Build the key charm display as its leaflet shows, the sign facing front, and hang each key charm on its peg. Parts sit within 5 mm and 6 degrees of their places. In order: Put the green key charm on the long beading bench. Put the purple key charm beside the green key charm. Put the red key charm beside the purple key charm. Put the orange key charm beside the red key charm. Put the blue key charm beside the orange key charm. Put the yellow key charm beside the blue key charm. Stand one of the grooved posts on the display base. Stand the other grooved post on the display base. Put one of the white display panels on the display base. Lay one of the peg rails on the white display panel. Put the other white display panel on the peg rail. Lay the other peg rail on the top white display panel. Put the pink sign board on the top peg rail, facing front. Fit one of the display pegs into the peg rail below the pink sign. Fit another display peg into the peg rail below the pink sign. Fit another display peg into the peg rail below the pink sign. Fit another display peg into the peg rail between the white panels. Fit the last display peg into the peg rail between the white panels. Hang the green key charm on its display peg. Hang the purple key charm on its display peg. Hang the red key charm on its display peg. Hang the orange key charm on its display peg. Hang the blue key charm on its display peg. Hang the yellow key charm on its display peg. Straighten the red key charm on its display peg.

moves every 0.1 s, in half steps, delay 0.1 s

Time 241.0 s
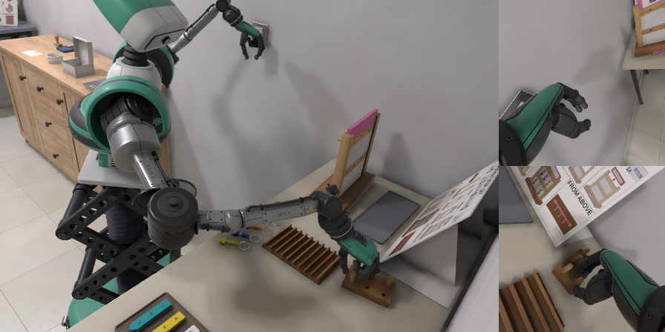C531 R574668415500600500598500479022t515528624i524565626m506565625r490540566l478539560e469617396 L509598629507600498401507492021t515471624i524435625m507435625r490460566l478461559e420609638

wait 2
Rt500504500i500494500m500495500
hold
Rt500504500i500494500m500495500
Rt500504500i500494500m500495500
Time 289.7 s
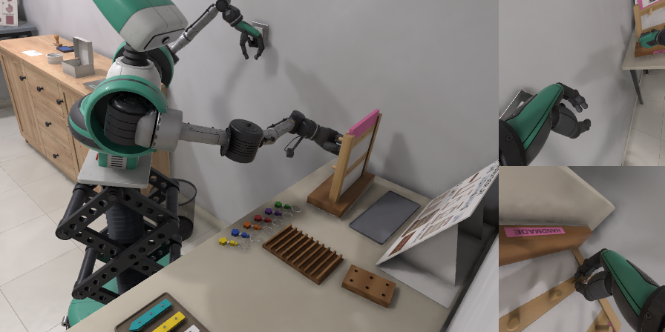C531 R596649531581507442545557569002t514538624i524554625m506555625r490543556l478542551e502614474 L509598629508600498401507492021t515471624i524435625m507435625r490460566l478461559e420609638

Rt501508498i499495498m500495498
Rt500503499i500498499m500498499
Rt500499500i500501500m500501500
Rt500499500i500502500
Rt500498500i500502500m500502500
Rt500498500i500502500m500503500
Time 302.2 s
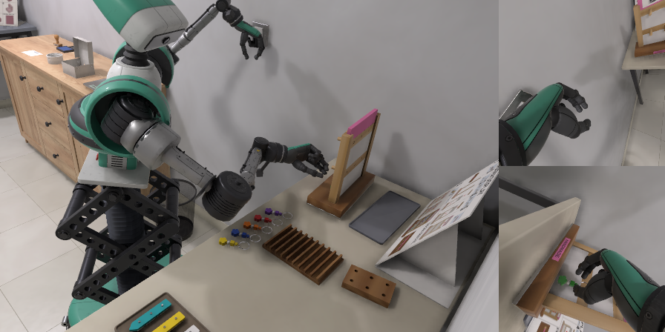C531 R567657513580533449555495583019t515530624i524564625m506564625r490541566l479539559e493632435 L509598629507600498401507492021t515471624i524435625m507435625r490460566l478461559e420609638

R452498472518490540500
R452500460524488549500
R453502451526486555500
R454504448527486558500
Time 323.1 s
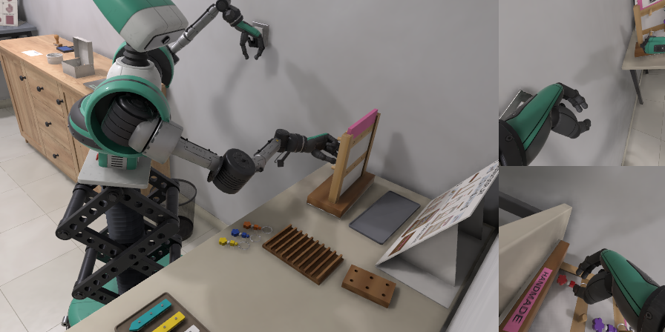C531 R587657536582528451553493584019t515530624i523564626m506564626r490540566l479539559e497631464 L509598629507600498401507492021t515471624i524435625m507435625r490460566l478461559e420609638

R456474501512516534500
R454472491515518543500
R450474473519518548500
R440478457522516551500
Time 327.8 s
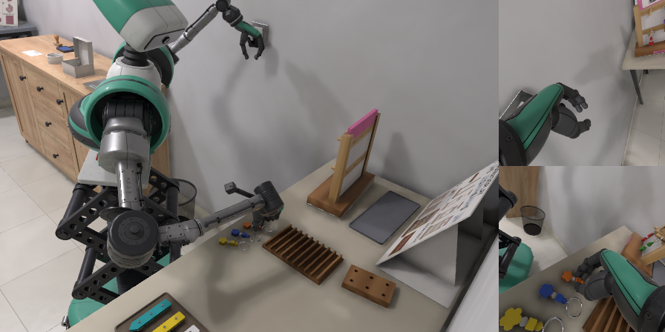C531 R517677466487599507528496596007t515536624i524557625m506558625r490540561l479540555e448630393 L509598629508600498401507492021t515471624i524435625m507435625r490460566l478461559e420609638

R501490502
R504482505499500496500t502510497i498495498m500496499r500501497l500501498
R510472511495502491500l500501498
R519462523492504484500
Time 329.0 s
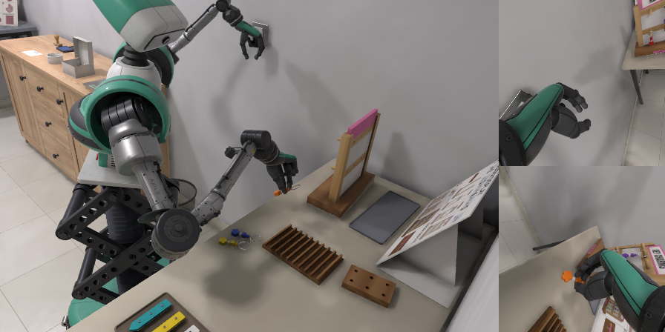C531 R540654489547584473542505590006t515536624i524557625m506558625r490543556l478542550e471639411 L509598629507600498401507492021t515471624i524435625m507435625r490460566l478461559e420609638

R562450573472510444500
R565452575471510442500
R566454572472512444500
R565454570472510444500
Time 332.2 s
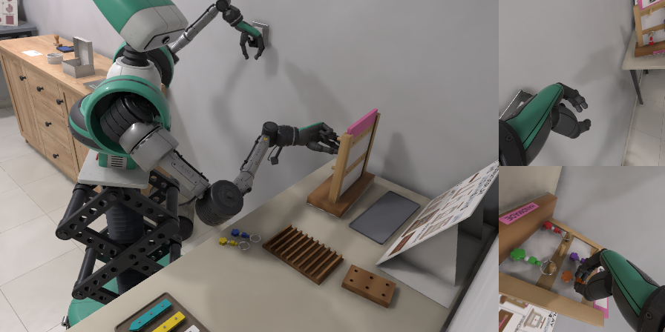C531 R578634508582512444557491582008t515535625i523558626m506559625r490543556l478542550e489640439 L509598629507600498401507492021t515471624i524435625m507435625r490460566l478461559e420609638

Rt500499500i500502500m500502500
Rt501498500i500503500m500503500
Rt501497500i500503500m500503500
Rt500496500i500504500m500503500r500499501l500499501
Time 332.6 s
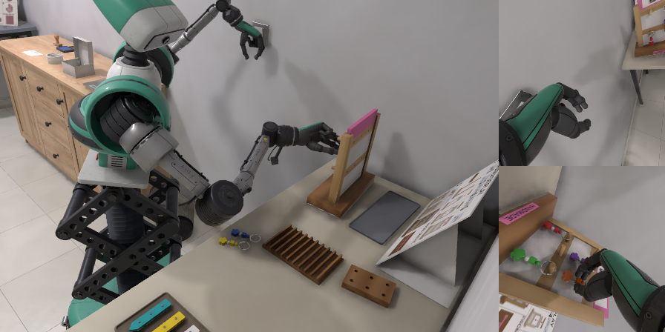C531 R578634508582512444557491582014t515532625i523561626m506562625r490543556l478542550e489640439 L509598629507600498401507492021t515471624i524435625m507435625r490460566l478461559e420609638

Rr500499502l501497503
Rm500502500r500498506l500499504
Rr500499504l500499503
R498498501r500499507l500500506
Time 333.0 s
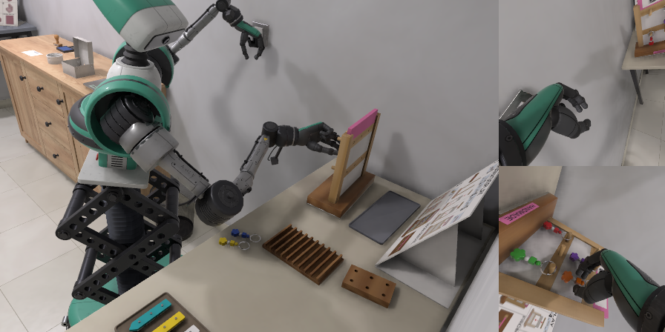C531 R578634508582512444557491582019t515530624i523564626m506564625r490541561l478540554e489640439 L509598629507600498401507492021t515471624i524435625m507435625r490460566l478461559e420609638

R495498504r500499505l501499504
R488498508r500499503l501500504
R479498514r500500502
R470496517501500502500r500500501
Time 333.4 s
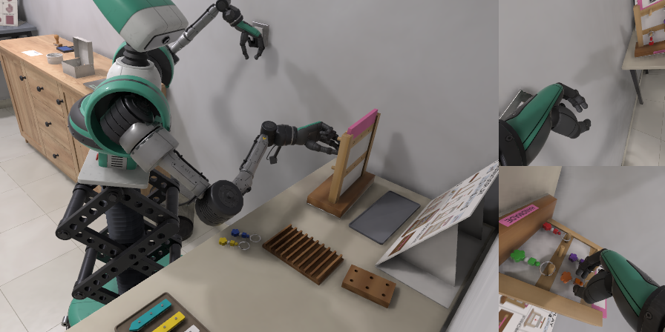C531 R576633509582512444557491582019t515530625i523564626m506564625r490540565l479539559e489640440 L509598629507600498401507492021t515471624i524435625m507435625r490460566l478461559e420609638

R464496519501500504500
R462500513503500509500
R464508500506500517500
R469518477510500528500e492500477
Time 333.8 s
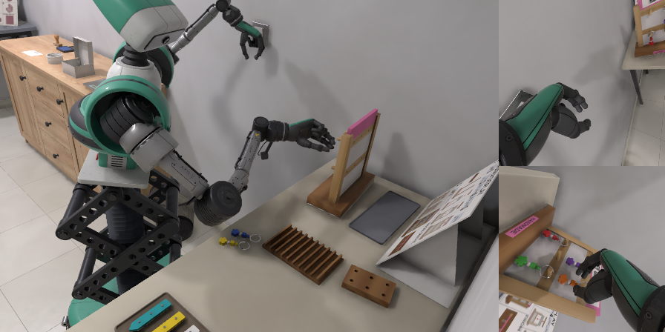C531 R568634512581519445557492582019t515530625i523564626m506564625r490540566l479539559e488642441 L509598629507600498401507492021t515471624i524435625m507435625r490460566l478461559e420609638

R475530458516498539500
R477536442519498548500
R476542432521498554500
R472542427524496555500
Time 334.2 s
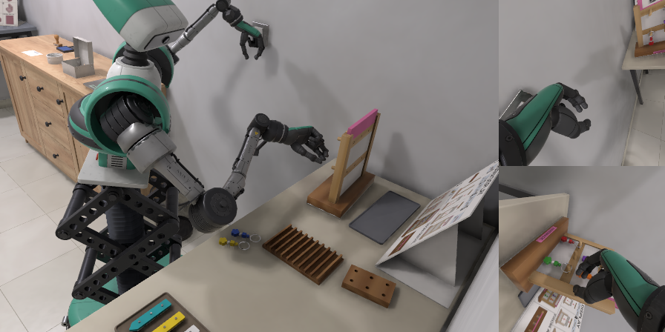C531 R563642501572549450557501582019t515530625i523564626m506564625r490540566l479539559e484641431 L509598629507600498401507492021t515471624i524435625m507435625r490460566l478461559e420609638

R463544426528494554500
R452542426529492553500
R444542425531490553500
R435540423531488551500
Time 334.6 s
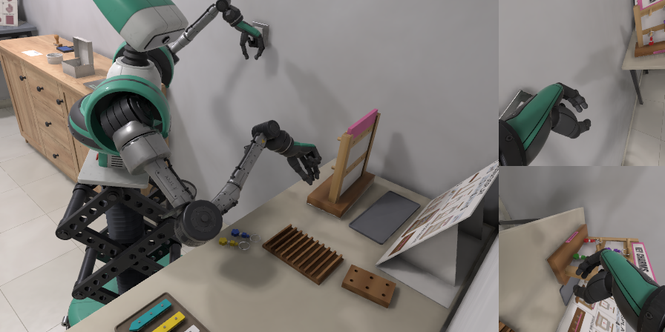C531 R553652487550580467550504586019t515530625i523564626m506564625r490540566l479539559e475639415 L509598629508600498401507492021t515471624i524435625m507435625r490460566l478461559e420609638

R426538422532490548500
R417534421531490546500
R408532420531490544500
R410524426527490539500
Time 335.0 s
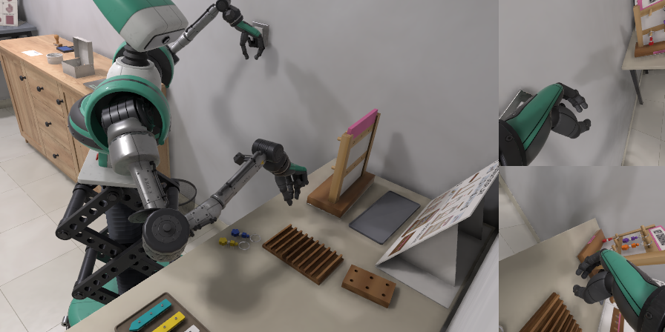C531 R536660472524596489542500591019t515530625i523564626m506564625r490540566l479539559e458630397 L509598629508600498401507492021t515471624i524435625m507435625r490460566l478461559e420609638

R419518440521490535500e433410437
R430512453517492530500e448416455
R434514458516492528500e449458476
R430522459516490528500e440510494
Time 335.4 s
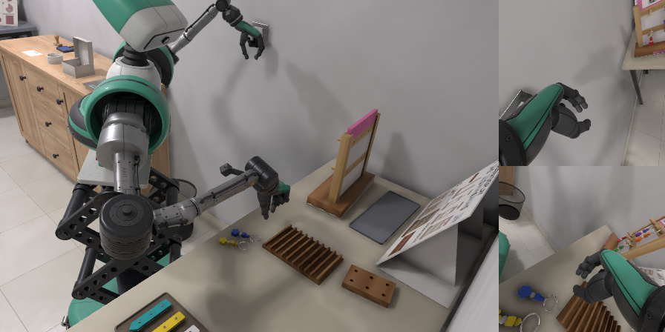C531 R520663462503600503536496593019t515530625i523564626m506564625r490540566l479539559e446615387 L509598629508600498401507492021t515471624i524435625m507435625r490460566l478461559e420609638

R432530463514492527500
R448530472510494522500
R468528482507496514500
R486524490
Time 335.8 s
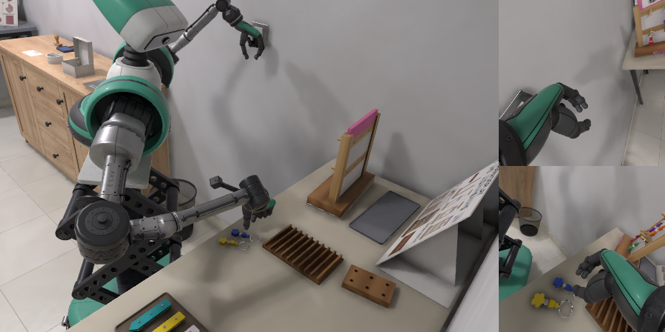C531 R509669457489599511532493595019t515530625i523564626m506564625r490540566l479539559e436622388 L509598629508600498401507492021t515471624i524435625m507435625r490460566l478461559e420609638

R496518495
hold
R500502500
hold
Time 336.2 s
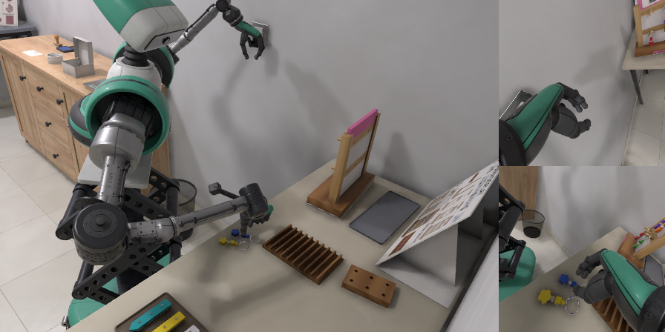C531 R508671456487599511532494595019t515530625i523564626m506564625r490540566l479539559e436622388 L509598629507600498401507492021t515471624i524435625m507435625r490460566l478461559e420609638

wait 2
R500506500497500499500
R498514501496500499500
R498524501496500499500
R498530501496500499500
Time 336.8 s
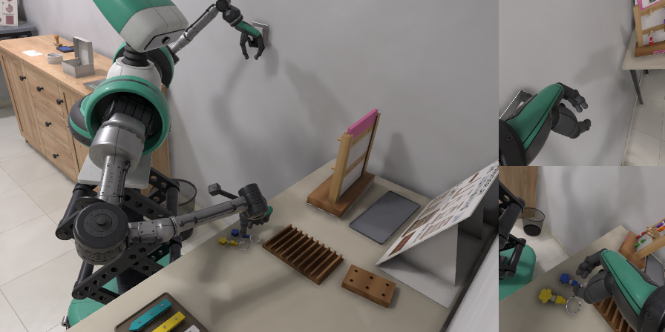C531 R508674456488599509532496595019t515530625i523564626m506564625r490540566l479539559e436622388 L509598629507600498401507492021t515471624i524435625m507435625r490460566l478461559e420609638

R500526500
R500516500
R500506500
hold
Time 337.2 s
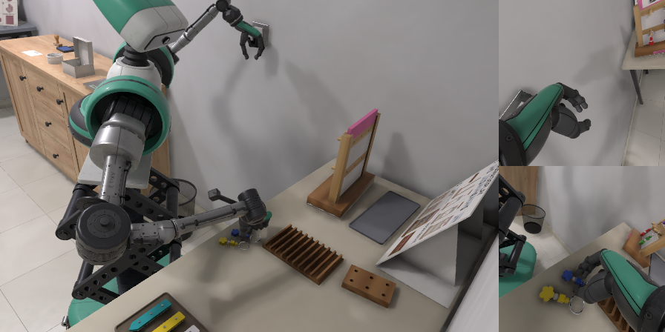C531 R508677456488599507532497595019t515529625i523564626m506564625r490540566l479539559e437622388 L509598629508600498401507492021t515471624i524435625m507435625r490460566l478461559e420609638

hold
Rt500503500i500496500m500498500
Rt500506500i500494500m500495500
Ri500494500
Rt500505500i500495500m500495500
Rt500501499i500498499m499500500
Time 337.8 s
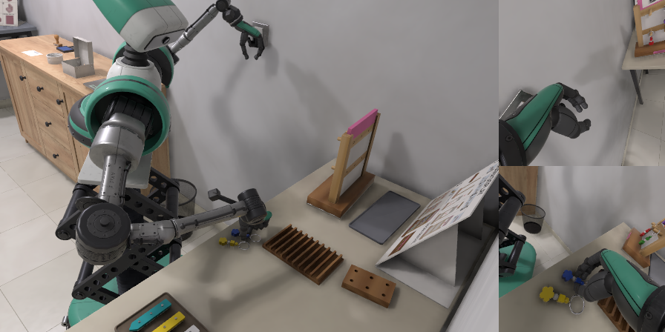C531 R508677457488599507532497595010t515534625i523559626m507560625r490540566l479539559e437622388 L509598629507600498401507492021t515471624i524435625m507435625r490460566l478461559e420609638

Rt501506498i500496498m500499499r500500499l500500499
Rt502512496i499494497m500497498r500500497l500500497
Rt502515495i499493498m500495498
Rt502513496r500500497
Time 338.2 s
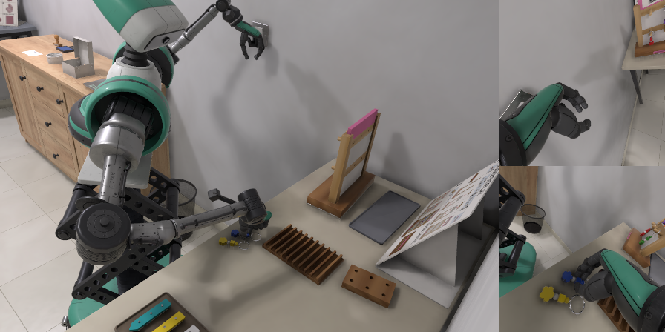C531 R508677456488599507532497595007t515536624i524557625m507559624r490540564l479539558e437622388 L509598629507600498401507492021t515471624i524435625m507435625r490460566l478461559e420609638

Rm499494498r500500497l501501498
Rt501508498i499494498m499496499l501501498
R500498500r500500497l501501498
R500494500m500497499r500500497l500500498
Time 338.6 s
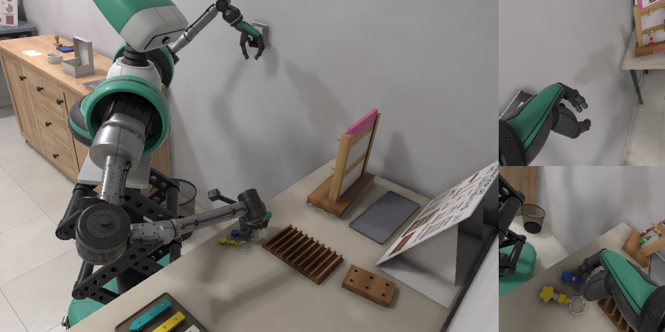C531 R508677456488599507532497595007t515536624i524557626m506559625r490540561l479540555e437622388 L509598629508600498401507492021t515471624i524435625m507435625r490460566l478461559e420609638

R503486503499500498500l500500498
R508476510497500497500r500501497l500500498
R520468527494502489500
R534462543489504481500
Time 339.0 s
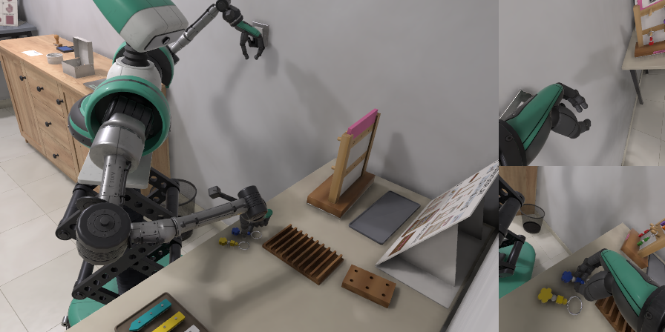C531 R509674458490599506532498595007t515536624i524557625m506559625r490541558l479540552e439621388 L509598629507600498401507492021t515471624i524435625m507435625r490460566l478461559e420609638

R547462555486506473500t502510497r499501499l500501499e553480500
R554462564483506470500t502511496m500496498e560514515
R563462575484506466500t502513495i498493497m500495497r500501499e567560540
R574458590480506461500m500495498r500502499e582590564
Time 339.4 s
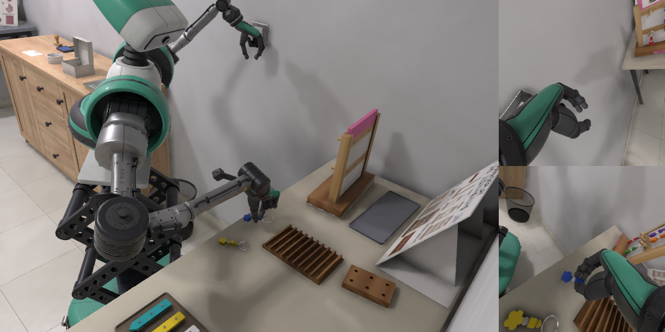C531 R519667469508600496535501594007t515536624i524557626m506559625r490542556l478541551e451623391 L509598629507600498401507492021t515471624i524435625m507435625r490460566l478461559e420609638

R584454600478508455500i498492497e595592589
R588452605474508452500t502512496
R586452605474508450500
R586454605474508450500
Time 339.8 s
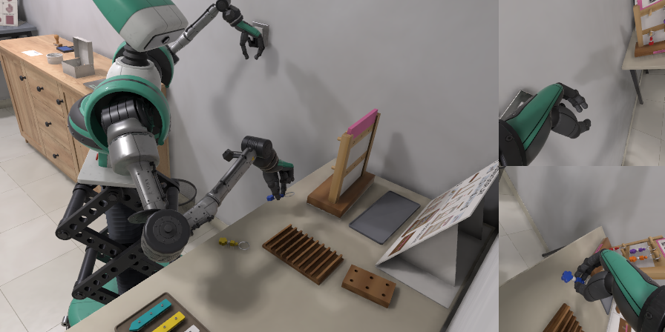C531 R537658487536591479541505591007t515536624i524557625m507559625r490543556l478541551e471639411 L509598629507600498401507492021t515471624i524435625m507435625r490460566l478461559e420609638

R586454605476508449500
R586454605476508451500
R586456605474508452500
R586458605474508452500
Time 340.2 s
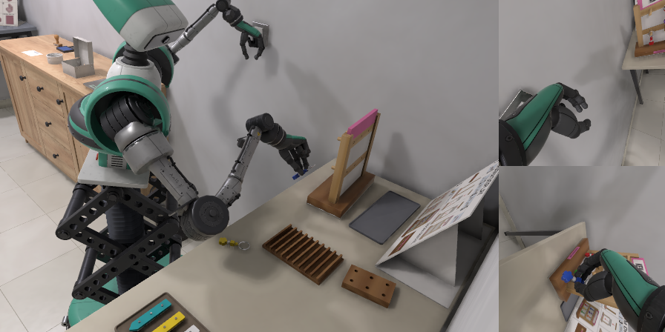C531 R555648508561570462549505587007t515536624i524557625m507559625r490543556l478541551e486641435 L509598629507600498401507492021t515471624i524435625m507435625r490460566l478461559e420609638

R587458603474508450500
R587458601474508452500
R585462591478506455500
R579468574480504461500
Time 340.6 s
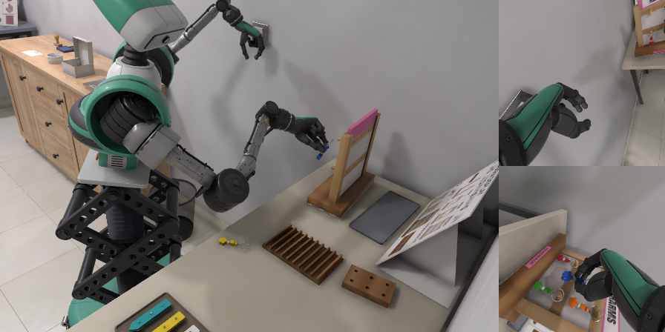C531 R573638527575539447556503583007t515536624i524557625m507559625r490543556l478541551e495634459 L509598629507600498401507492021t515471624i524435625m507435625r490460566l478461559e420609638

R570474549485502469500
R555482529488502479500
R540490511493500487500
R523496500
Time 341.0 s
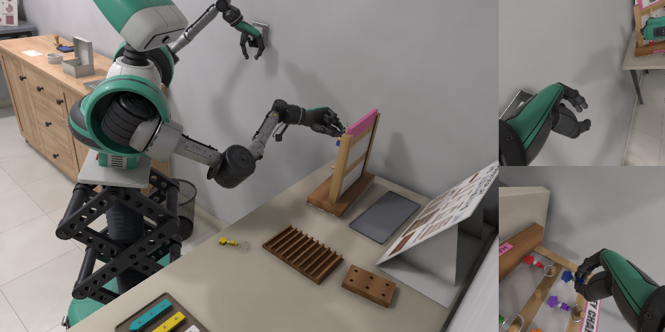C531 R586633536579519442559501581007t515536624i524557625m507559625r490543556l478541551e497629470 L509598629507600498401507492021t515471624i524435625m507435625r490460566l478461559e420609638

R513498495t502510497i498493498m499496498
Rt502508498i499494498m499497498
hold
Rm500497499
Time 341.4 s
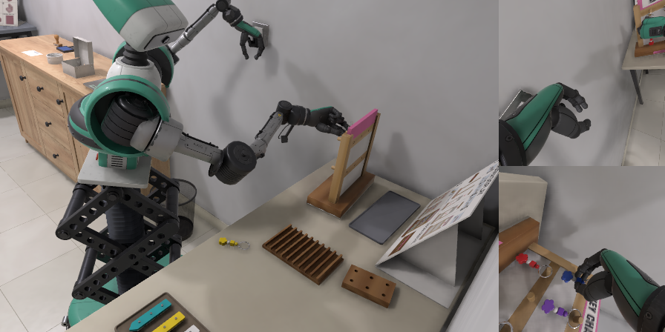C531 R589632536580517442558500581007t515536624i524557625m506559624r490543556l478541551e497628470 L509598629507600498401507492021t515471624i524435625m507435625r490460566l478461559e420609638

hold
hold
R503500497505500496500
R506498494513500493500
